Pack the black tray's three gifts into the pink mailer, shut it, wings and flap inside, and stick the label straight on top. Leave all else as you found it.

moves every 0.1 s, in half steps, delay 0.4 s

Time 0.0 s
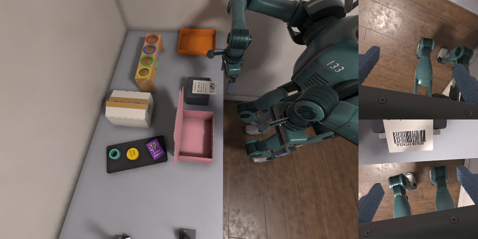C565 R544657365500600500494500600110e559612438 L566636290500600501495499600110e621575239

hold
R500496500 L500496500
R500486500e500486500 L500486500e500486500
R500470500e500470500 L500470500e500470500
R500458500e500458500 L500458500e500458500
R500450500e500454500 L500450500e502454501
R500448500e500452500 L500446500e502454501
R500452500e500454500 L500452500e500456500
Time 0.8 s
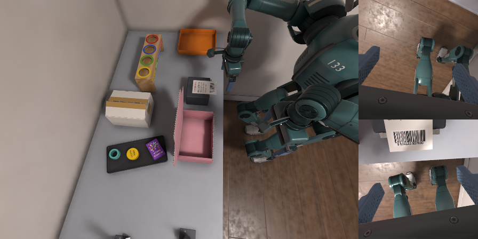C565 R544655365500600500494500600110e559611438 L566634290500600501495499600110e621574239

R500458500e500458500 L500460500e500458500
R500462500e500460500 L500462500e500460500
R500462500e500460500 L500460500e500460500
R500458500e500460500 L500458500e500458500
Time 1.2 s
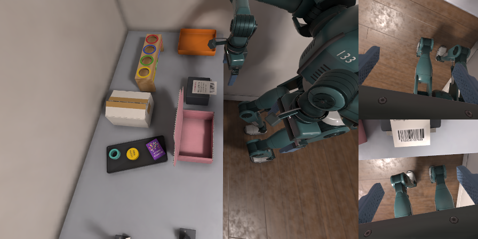C565 R544644365500600500495500600110e559601438 L566623290500600501495499600110e621565239

R500458500e500458500 L500460500e500458500
R500460500e500458500 L500460500e500458500
R500460500e500460500 L500460500e500458500
R500466500e500462500 L500466500e498460499
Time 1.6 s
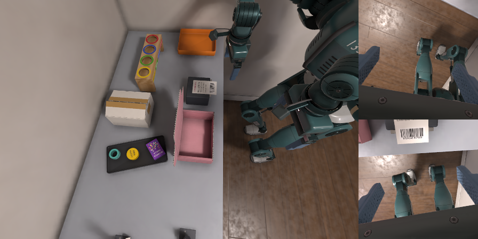C565 R544635365500600500494500600110e559592438 L566614290500600501495499600110e621556239

R500478500e499472502 L500478500e496470498
hold
hold
hold
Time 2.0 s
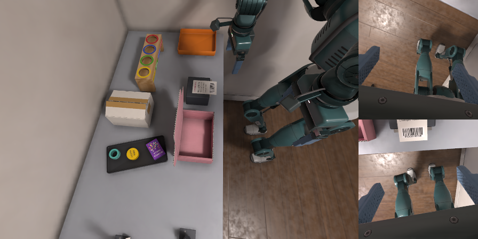C565 R544626365500600500494500600110e559583438 L566605290500600501495499600110e621546239

hold
hold
hold
B500503499
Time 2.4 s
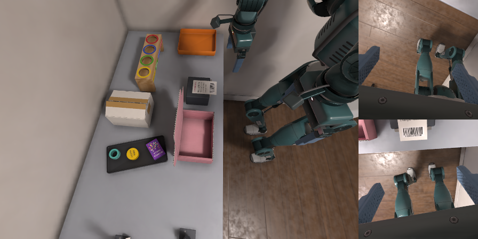C565 R544625365501600500494500600110e559580439 L566604290500600501495499600110e621543239

B501508497
B501514495
B501518493
B502522492
B502526491
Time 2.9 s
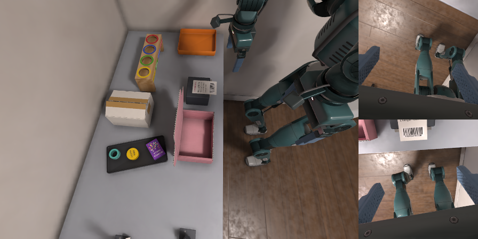C565 R544625365500600500495500600110e559580438 L566604290500600501495499600110e621543238

B503530489
B503533488
B503535487
B503536487
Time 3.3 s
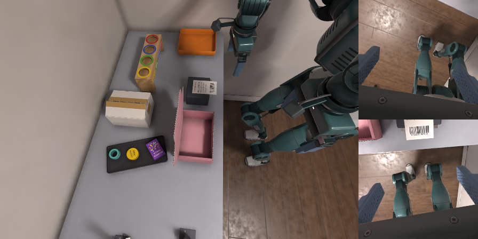C565 R544625360500600500497500600110e560580433 L565604284500600501497499600110e618543232

B503537486
B503537486
B503536487
B503535487
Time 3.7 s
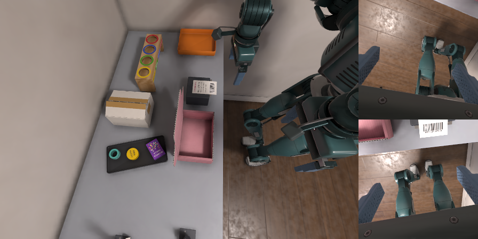C565 R544625349500600500500500600110e563580422 L561604273500600501500499600110e613543219

B503534487
B503532488
B503528490
B502524491
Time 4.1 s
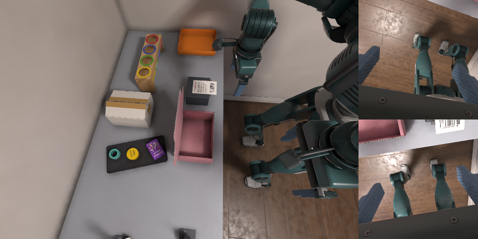C565 R543625338500600500504500600110e565580409 L557604261500600501504499600110e607543204

B501520493
B501516494
B501511496
B501506497
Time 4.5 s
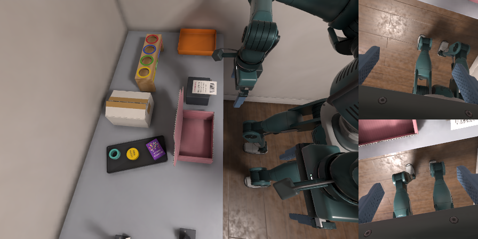C565 R542625327500600500508500600110e566580398 L553604250500600501508499600110e601543192

hold
hold
hold
hold
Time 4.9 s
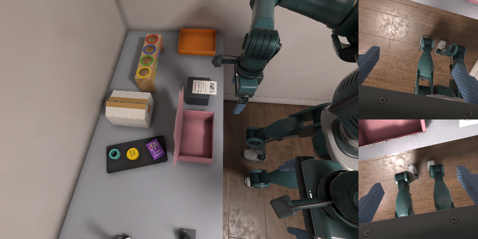C565 R541625322500600500509500600110e567580392 L551604244500600501510499600110e598543186

R513496522499498502500
R526490547501496504500
R543482576500494506500
R554478596500492508500
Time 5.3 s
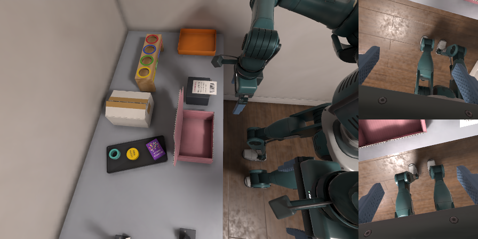C565 R541625322500600500510500600110e567580392 L551604244500600501510499600110e597543185

R560476606500490508500
R563474609502490509500
R562474606502492509500
R561474608502492509500
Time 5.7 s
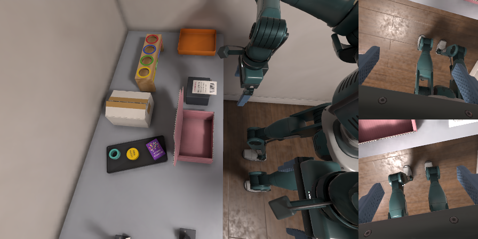C565 R546623331497600500507500600110e573580402 L551604244500600501510499600110e597543185

R561476608502490509500
R560476604500490506500
R551480587501492504500
R537486562501494504500
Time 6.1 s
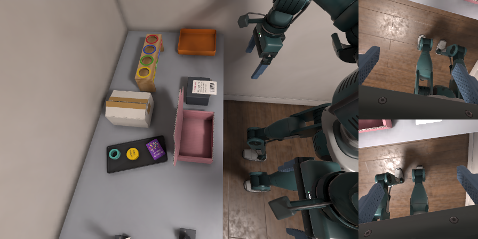C565 R559617354490599499500501600110e594581422 L551604244500600501510499600110e597543185

R518494532
hold
hold
hold
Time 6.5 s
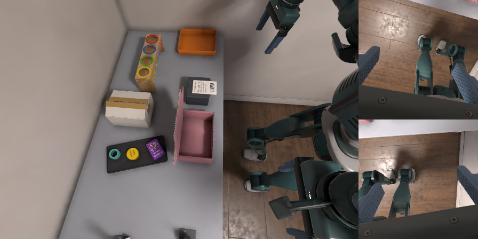C565 R571613376484599498494501600110e623584432 L551604244500600501510499600110e597543185

hold
L501500498
L499498496502498501500
L497496489502494501500
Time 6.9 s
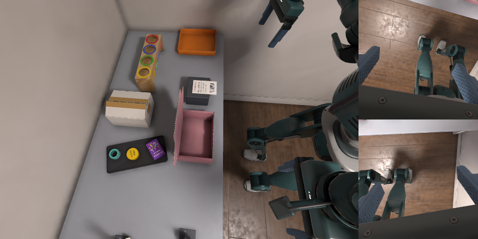C565 R573612380483598498492500600110e629585433 L551604244500600501510499600110e597543185

L497494482503492503500e517504490
L496492476503490503500e523506486
L495490472506488502500e524512482
L495492467508486502500e527518478
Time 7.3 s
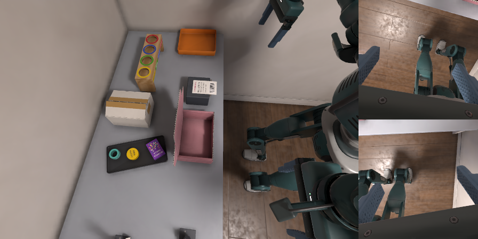C565 R573612380483599498492500600110e629585433 L551603244500600502509498600110e598543185

L496492463508484502500e530522475
L498492462510482503500e532526474
L499494460512482503500e535532472
L499496460514482502500e535538470
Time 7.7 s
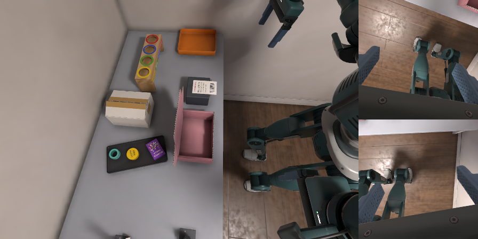C565 R573612380483598498492500600110e629585433 L550602238498600505501495600110e602545182

L499498460516482502500e533544472
L500502463516482500500e529550471
L500508469519484499500e524554473
L499512475521486500500e517560476
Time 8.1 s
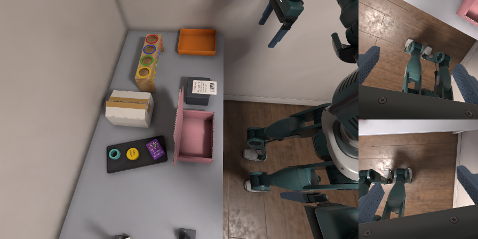C565 R573612380483599498492500600110e629585433 L549600230495599513488487598110e609551176

L499514481521490498500e510566478
L496518491522494496500e501568482
L494522500522496496500e491568487
L491520510520500495500e482566491
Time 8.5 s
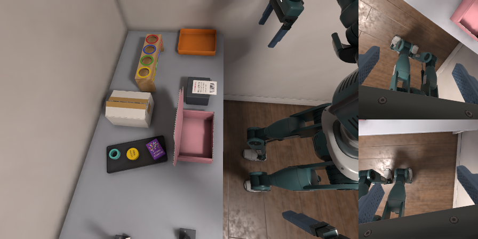C565 R573612380483598498492500600110e629585433 L549601223492596526476473593110e615562170

L490520520520504495500e471564494
L487520532518508495500e462566502
L484516541516512494500
L485514548512514495500e440556513
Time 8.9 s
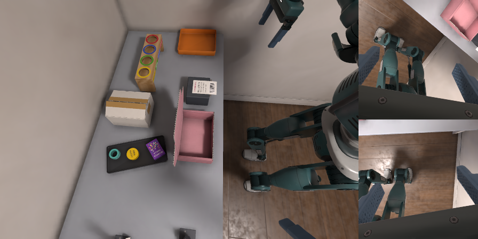C565 R573612380483599498492500600110e629585433 L548605221493591541471458586110e616577166

L483510555510516494500e444524516
L483504562505516495500e438512520
L482502566503518497500e430512526
Re502496501 L484500566499518498500e427504532
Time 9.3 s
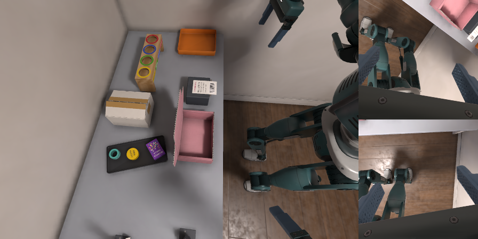C565 R573612380483598498493500600110e629585433 L545609229500585553475448582110e607592166

L486498565492518498500e428494536
L488496565490518499500e431482539
L489494561485516500500e432472543
L493492556483516501500e438462543
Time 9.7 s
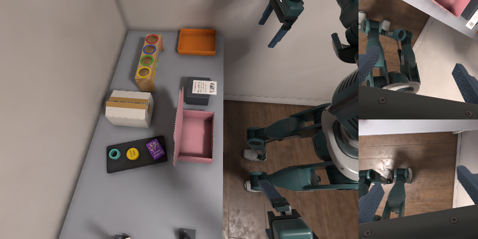C565 R573612380483599498492500600110e628585433 L542610242510583555484447583110e593597171

Re502502501 L494490550480514505500e447456541
L494490544479512507500e455454542
L496490538478510506500e462450541
L495490532477508508500e468450541
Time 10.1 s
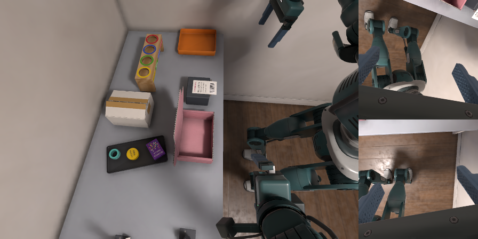C565 R573612380483599498493500600110e629584433 L539609256518587545495455589110e577593179

L495490526477506508500e474446541
R500498500 L495490519479504509500e482448534
L494490515481504509500e487452532
L495490511481502509500e492454529
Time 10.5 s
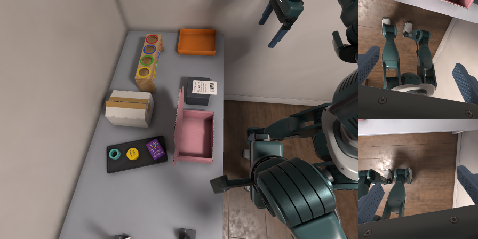C565 R573612380483599499492500600110e629584433 L538607265517594528505470595110e567583189

L493492509483502510500e494460528
L494492507485500508500e496468522
L497494503488500505500e497474518
L498494501491500504500
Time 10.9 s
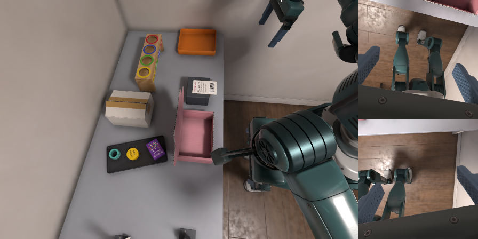C565 R573612380483599498492500600110e629584433 L537605269512599513509486599110e562572196

L498496501493500504500
hold
hold
hold
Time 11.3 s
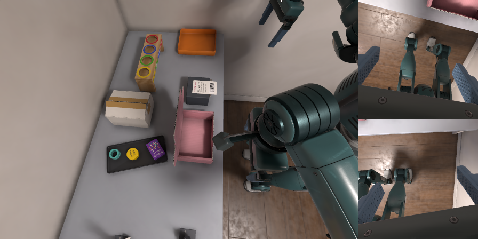C565 R573612380483598498492500600110e629584433 L536604270507600502510498599110e561565201

B504500500
B514500500
B528500500
L494502500 B542500500
B552500500
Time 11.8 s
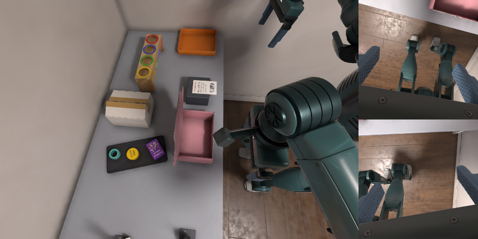C565 R573612380483599498492500600110e629584433 L535603270505600499510500599110e561564203

B559500500
B562500500
B561500500
B556499500
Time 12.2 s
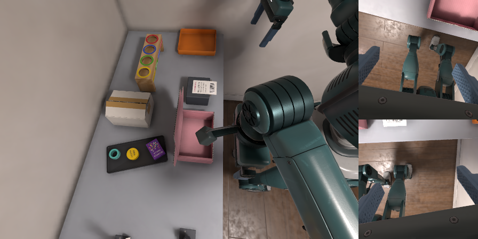C565 R563612381483598498493500600110e618584434 L525603271505600499510500599110e551564204

B548499500
B538500500
B526500500
B512500500
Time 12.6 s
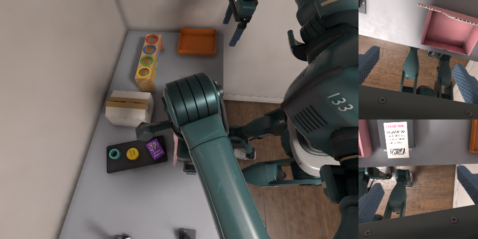C565 R536612383483599498493500600110e592584437 L499603274505600499510500599110e525564206

hold
hold
hold
hold
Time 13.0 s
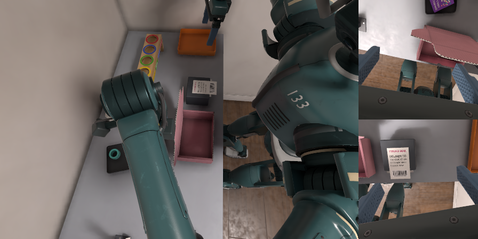C565 R519612385483599498492500600110e575584439 L481603276506600499510500599110e507564208

hold
hold
E499500
E486502
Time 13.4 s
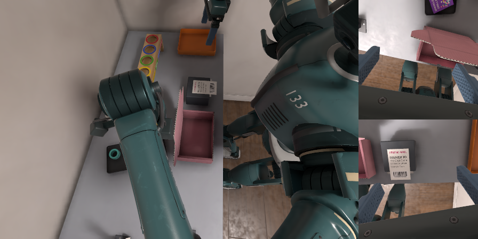C565 R519612385483599498492500600110e575584439 L481603276505600499510500599110e507564208

E460505
E433508
E420509
E430508
E456505
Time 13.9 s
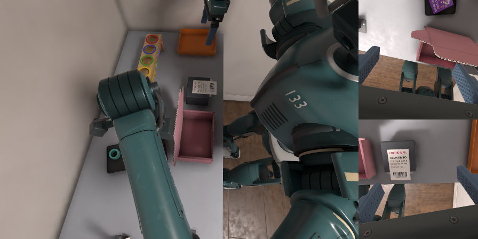C565 R519612385483599498492500600110e575584439 L481603276505600499510500599110e507564208

hold
hold
hold
hold
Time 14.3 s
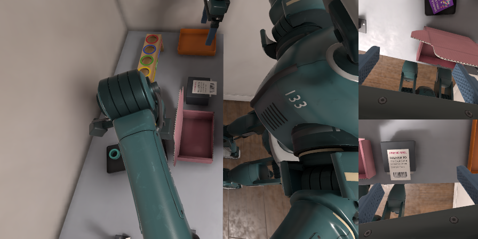C565 R519612385483599498493500600110e575584439 L481603276505600499510500599110e507564208

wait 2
L477506506500500504460
L449516513501500510460
L420528523501500514460
L402538528502500518460
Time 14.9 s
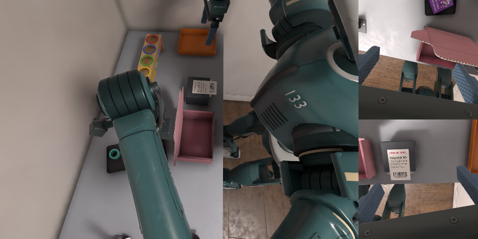C565 R519612385483599498493500600110e575584439 L481603276505600499510500599110e507564208

L404556526504500518500
L414572521504500516500e479528526
L427588516501500514500
L437598515501500514500
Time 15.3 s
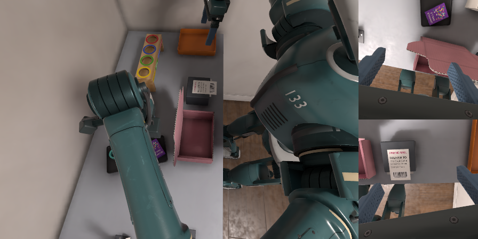C565 R519612385483598498493500600110e575584439 L471606278499600500510500599090e504565212

L439604514503500512500
L441604514503500512500
L441604512501500512500
L441604514501502512500
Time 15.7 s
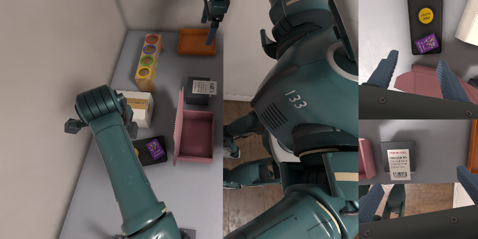C565 R519612385483598498492500600110e575584439 L452621283488599501510500599059e499571219

L439604514501500512500
L443602512501500512500
L455582511503500510500
L467558508503500508500
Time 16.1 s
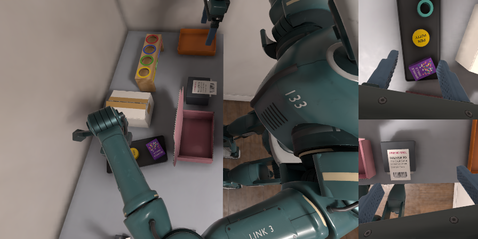C565 R519612385483599498492500600110e575584439 L440643285480598502510500599059e495582224

L482530504
L494510503
hold
hold
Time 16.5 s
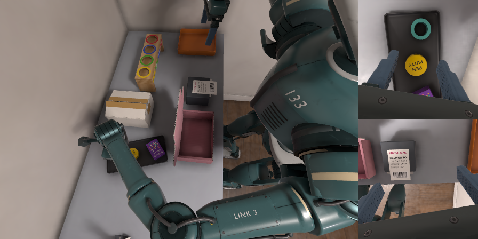C565 R518612385483599498493500600110e575584439 L428664288473596503511500599059e493594232

L490516499
L478534500
L468552501
L464560502
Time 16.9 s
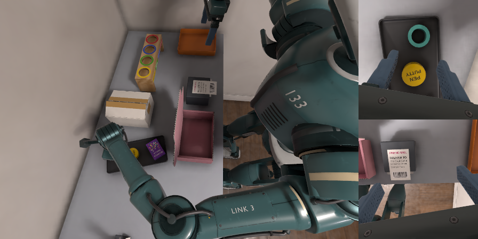C565 R519612385483598498492500600110e575584439 L426667288471596503511500599059e492596234

L470560501500500500500
L480550502
L488536501
L492526501
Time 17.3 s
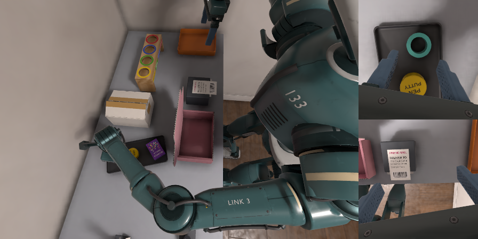C565 R519612385483599498493500600110e575584439 L421676288471596503511500599059e492601239

L494514501
hold
hold
L500498500500500500478
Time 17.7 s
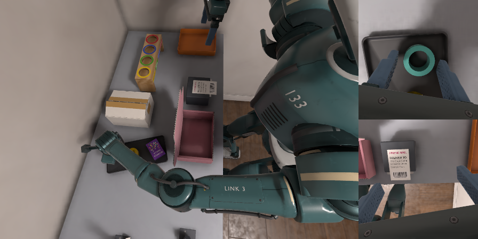C565 R519612385483599498493500600110e575584439 L417685289471596503511500599059e493608249

hold
hold
hold
hold
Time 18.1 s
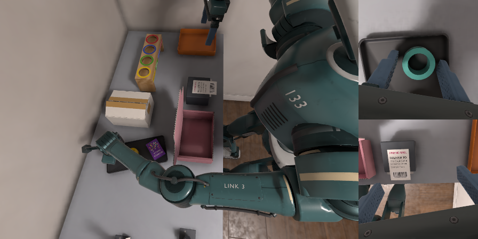C565 R519612385483599498492500600110e575584439 L416686289471596503511500599059e494610251

hold
hold
hold
L500474500
